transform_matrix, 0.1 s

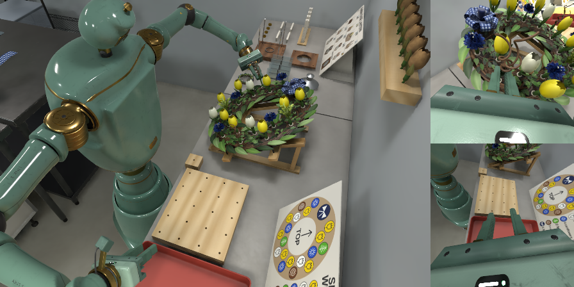R 391 -436 254, 13 81 -57, 91 13 39, 34. L 454 489 173, 66 -67 -34, -75 -58 -33, 11. Base. Camera 661 -641 971, -24 62 -75, 94 34 -1
right matrix: -0.389 0.912 0.132 0.391 0.571 0.126 0.812 -0.436 0.723 0.391 -0.569 0.254; gripper: 0.034
left matrix: -0.021 -0.750 0.661 0.454 -0.473 -0.575 -0.667 0.489 0.881 -0.327 -0.342 0.173; gripper: 0.011
base: 0.000 0.000 0.000

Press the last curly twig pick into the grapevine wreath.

right matrix: -0.389 0.912 0.132 0.391 0.571 0.126 0.811 -0.436 0.723 0.391 -0.569 0.254
left matrix: -0.021 -0.750 0.662 0.456 -0.473 -0.576 -0.667 0.488 0.881 -0.327 -0.342 0.168; gripper: 0.007
